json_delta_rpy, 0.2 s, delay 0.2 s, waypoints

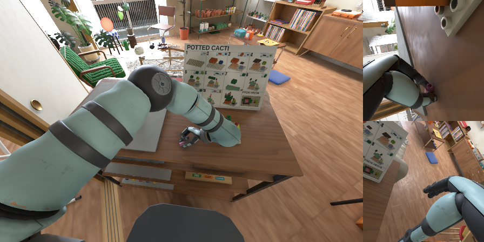R 448 -368 377, -8 3 -100, 90 -42 -8, 81, tips 13 -10 103, 18 89 104, 3 90 105. L 417 43 12, -38 60 -71, -85 -53 0, 5, tips 13 -27 105, 13 -52 106, 5 -37 62. Base. Head 7 43. Camera 148 7 499, 62 9 -78, 12 -99 -2

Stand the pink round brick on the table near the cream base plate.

{"right": {"position": {"x": 0.0, "y": 0.5, "z": 0.2}, "rotation": {"roll": 0.0, "pitch": -0.3, "yaw": 0.6}, "thumb": {"thumb_x": -0.1, "thumb_y": 0.0, "thumb_z": 0.0}}, "left": {"position": {"x": 0.3, "y": 1.0, "z": 20.8}, "rotation": {"roll": -4.1, "pitch": -3.0, "yaw": -1.4}, "grip": 0.00, "thumb": {"thumb_x": 1.0, "thumb_y": -11.0, "thumb_z": -4.0}, "index": {"index_x": 2.2, "index_y": 12.6, "index_z": -4.5}, "middle": {"middle_x": 0.1, "middle_y": -0.2, "middle_z": -5.4}}, "base": {"forward": 0.1, "left": -0.9, "turn_left": 0.0}, "head": {"pan": 0.1, "tilt": 0.0}}
